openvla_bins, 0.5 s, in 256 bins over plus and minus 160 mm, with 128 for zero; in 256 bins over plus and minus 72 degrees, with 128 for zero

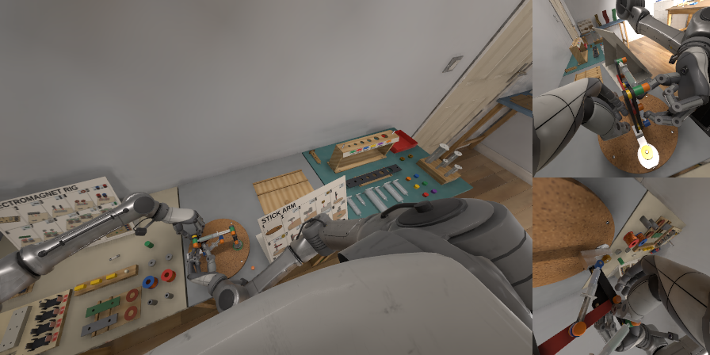R -250 272 672, -35 -74 57, -81 54 21, 26, tips 15 29 134, 26 72 135, 7 72 135, -11 44 71. L -284 228 699, 11 81 57, -93 28 -22, 12, tips 16 -37 134, 25 -66 136, 7 -64 135, -11 -65 131. Base. Head -24 52. Camera 856, 0 -61 -79

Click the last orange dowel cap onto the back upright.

135 143 116 128 128 128 65 128 128 128 128 128 128 128 128 128 128 128 128 127 127 129 128 128 128 27 128 128 128 128 129 128 128 128 128 128 128 128 128 128 128 128 128
